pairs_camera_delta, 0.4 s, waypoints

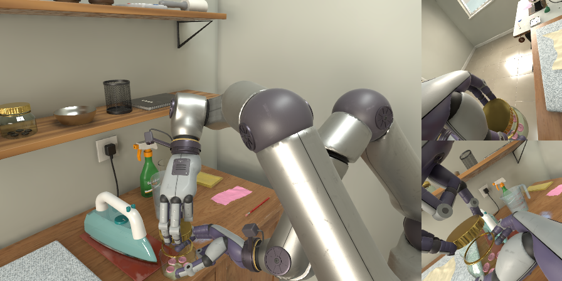R -66 252 662, -92 40 -2, -17 -33 93, 71, tips 17 6 137, 26 94 138, 5 94 138, -11 28 70. L -73 179 634, 1 94 34, 7 -34 94, 60, tips 17 -12 137, 26 -88 138, 6 -88 138, -11 -28 71. Camera 603, 0 -94 -33

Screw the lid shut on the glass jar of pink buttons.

R: position x=+0 y=+0 z=+0 grip=-15 thumb thumb_x=+2 thumb_y=+34 thumb_z=-4 index index_x=-1 index_y=-18 index_z=-1 middle middle_x=+0 middle_y=-16 middle_z=-3 ring ring_x=+0 ring_y=+0 ring_z=-1 | L: position x=+1 y=+9 z=+0 grip=-14 thumb thumb_x=+2 thumb_y=-33 thumb_z=-7 index index_x=-1 index_y=+17 index_z=-3 middle middle_x=+0 middle_y=+17 middle_z=-5 ring ring_x=+0 ring_y=+0 ring_z=+0
